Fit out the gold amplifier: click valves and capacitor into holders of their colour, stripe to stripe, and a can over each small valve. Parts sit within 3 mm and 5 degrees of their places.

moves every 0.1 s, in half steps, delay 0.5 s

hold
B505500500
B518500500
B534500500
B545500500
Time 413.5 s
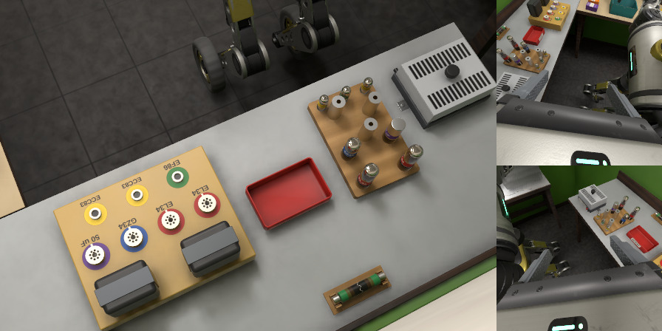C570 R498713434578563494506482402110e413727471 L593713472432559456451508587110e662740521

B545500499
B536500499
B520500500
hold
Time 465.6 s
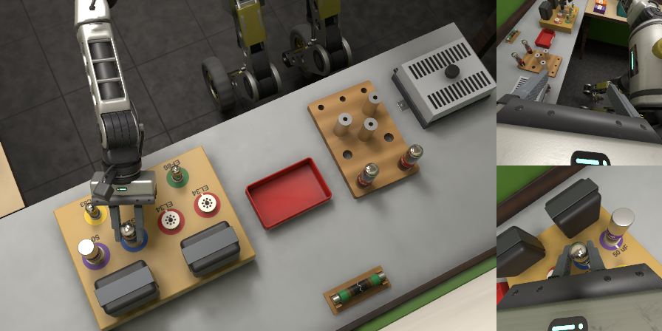C570 R458770303503570429400501497028e441725412 L602713452432559456451509587110e671740501

hold
R500494502502498500516
hold
R500500504504500500500
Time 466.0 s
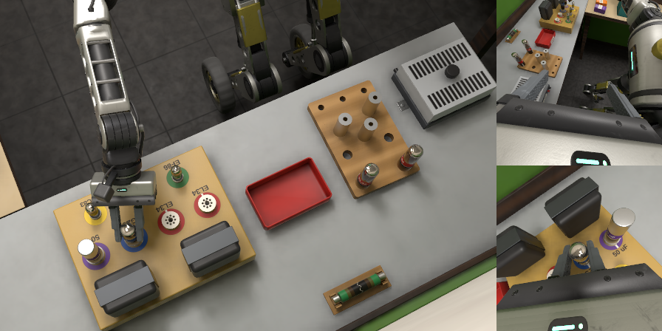C570 R458770303502571430400500497028e441725412 L602713451432559456451508587110e671740501

hold
R502482504
R505444512
R514416525500498500500
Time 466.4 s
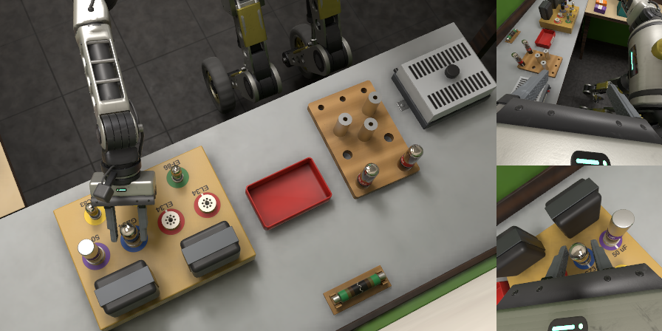C570 R458769303503571430400500496044e441725412 L602713451432559456451508587110e671740501

R530408538500496500500
R547416549500494500500
R564432556500492500500
R576452559502492500500
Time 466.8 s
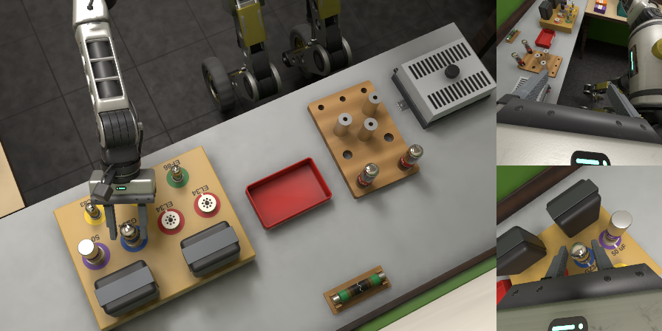C570 R458766304502572431400500496044e441724412 L601713451432559456451508587110e671740501

R586466562502492500500
R592480564500492500500e497488508
R596488563500492500500e502488498
R598494559502490500500
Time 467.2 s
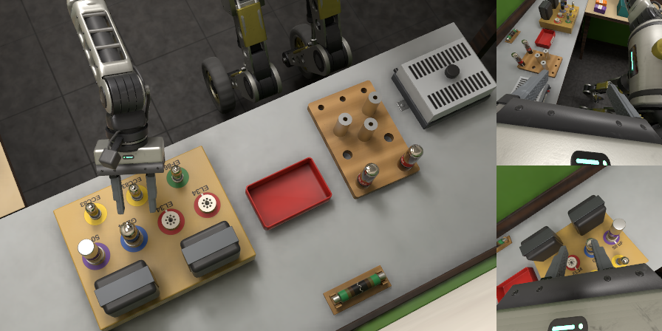C570 R465748313505572431400500493044e437722416 L601713451432559456451508587110e671740501

R603502553502490500500
R603506547502490498500
R606512541502490498500
R608520533500490500500e539478460
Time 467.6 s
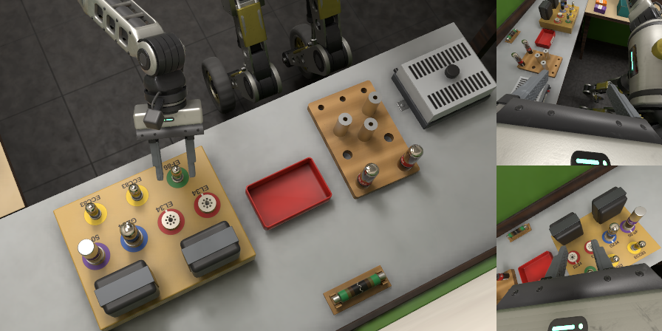C570 R483741327508572431401500488044e435721419 L601713451432559456451508587110e671740501

R608524527500490500500
R609528519500490500500
R607536513502490500500
R606540507500490500500
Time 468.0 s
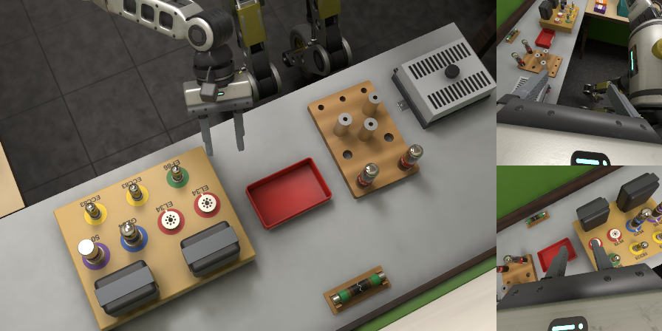C570 R505741338513573433402500481044e439719415 L601713451432559456451508587110e671740501

R606542503500490500500e573494455
R606544499500490498500e583496457
R604544497500492498500
R600544499500494500500
